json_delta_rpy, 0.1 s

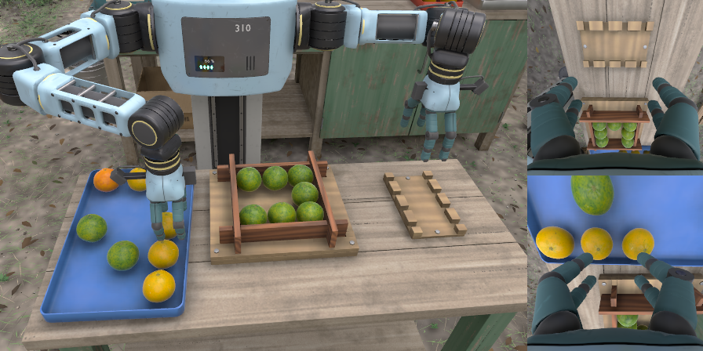R 475 -119 94, 0 0 -100, -100 -1 0, 58, tips 19 -37 131, 19 37 131, -19 37 131, -19 -37 131. L 379 389 200, 0 0 -100, 100 1 0, 100, tips 19 58 131, 19 -58 131, -19 -58 131, -19 58 131. Base. Camera 1055 -17 692, -76 9 -65, 10 99 3

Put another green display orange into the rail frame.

{"right": {"position": {"x": 6.6, "y": -20.1, "z": -2.6}}}
